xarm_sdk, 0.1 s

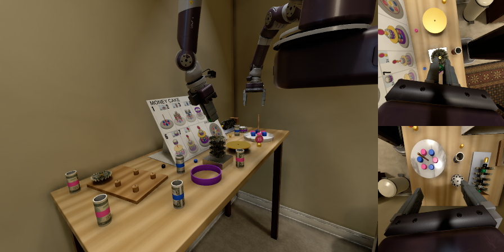R 405 -463 987, -3 24 -97, 99 16 1, 94. L 373 44 991, -14 -41 -90, -95 32 0, 15. Base. Camera 26 567 1097, 65 -73 -21, -76 -65 -7
right.set_servo_cartesian([405.2, -463.0, 986.5, 179.7, -13.9, 99.4])
right.set_gripper_position(850)
left.set_servo_cartesian([372.7, 44.3, 990.8, 179.7, -25.9, -108.5])
left.set_gripper_position(136)
base.move(0.0, 0.0, 0.0)

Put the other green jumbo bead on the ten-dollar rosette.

left.set_servo_cartesian([372.1, 42.4, 990.5, 179.7, -25.9, -108.5])
left.set_gripper_position(101)
base.move(0.1, -0.1, 0.0)
